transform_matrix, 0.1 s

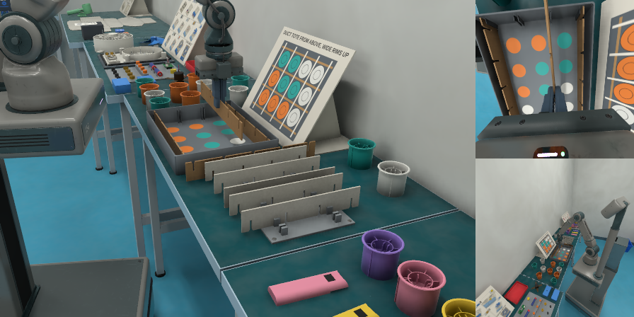R 490 11 863, -1 5 -100, 96 26 0, 2. Base. Camera 423 -1113 1236, 9 90 -43, 99 -10 -1
matrix: -0.263 0.965 -0.011 0.490 0.963 0.263 0.053 0.011 0.054 0.004 -0.999 0.863; gripper: 0.002
base: 0.000 0.000 0.000

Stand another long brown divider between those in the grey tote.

matrix: -0.263 0.965 -0.011 0.490 0.963 0.263 0.053 0.011 0.054 0.004 -0.999 0.857; gripper: 0.000
